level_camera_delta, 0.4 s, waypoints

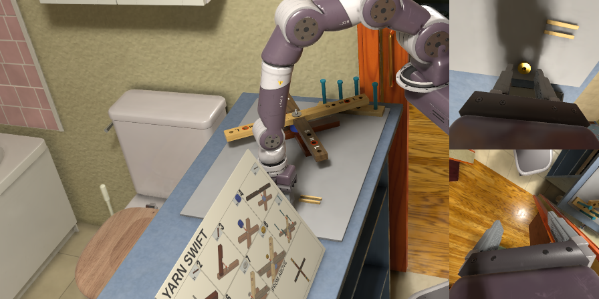R 589 767 1626, 0 100 0, -96 0 -30, 94. L -28 1029 1202, 0 100 0, 91 0 -41, 46. Base. Camera 1078, -9 57 82, 99 16 0

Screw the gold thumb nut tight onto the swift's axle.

R500500500 L500525500 B500500500
